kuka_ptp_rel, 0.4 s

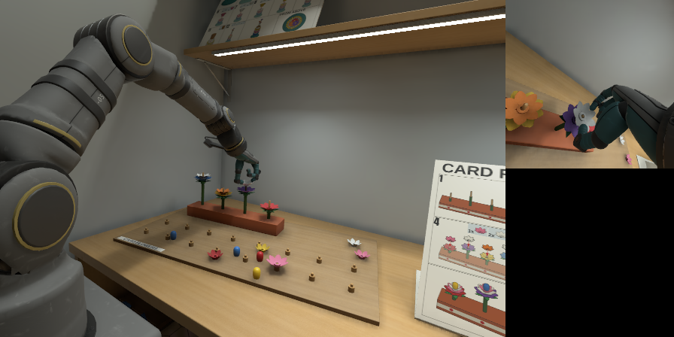R joints -26 35 -17 80 -18 34 44, 630 92 141, 4 -2 -100, 96 -29 5, 19, tips 14 16 91, 14 60 92, 5 37 57. Torso joints 498. Base. Camera -11 -340 314, 83 54 -16, 55 -83 5

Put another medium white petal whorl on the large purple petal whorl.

PTP_REL {A1 -0.08, A2 0.61, A3 -0.16, A4 0.31, A5 -0.15, A6 -0.85, A7 0.47}
GRIP(22.4)
SET_thumb({thumb_x 0.0, thumb_y -4.2, thumb_z 1.6})
SET_index({index_x -0.8, index_y 6.7, index_z 1.1})
